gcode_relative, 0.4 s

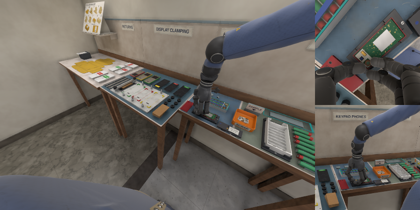R 654 87 23, 0 0 -100, -82 -57 0, 4, tips 0 -15 158, 15 15 160, -15 8 159. Camera 127 43 471, 64 41 -65, 53 -85 0

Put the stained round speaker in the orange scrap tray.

G91 G1 X2.9 Y-11.2 Z20.8 A0.1 B0.0 C-2.0 S0.0
